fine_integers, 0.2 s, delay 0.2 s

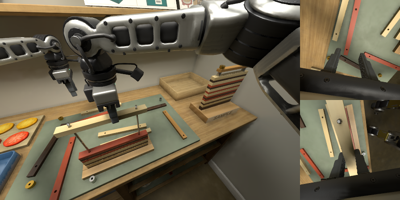R 345 113 271, 0 0 -100, -92 -39 0, 23. L 549 381 230, 1 0 -100, -87 -49 0, 43. Base. Head 0 38. Camera 126 0 502, 79 0 -61, 0 -100 0
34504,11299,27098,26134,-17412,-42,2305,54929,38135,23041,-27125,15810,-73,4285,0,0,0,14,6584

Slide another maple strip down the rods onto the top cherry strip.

34466,11254,18311,26134,-17402,-54,0,54933,38134,23031,-27126,15811,-72,4286,0,1,1,9,6585
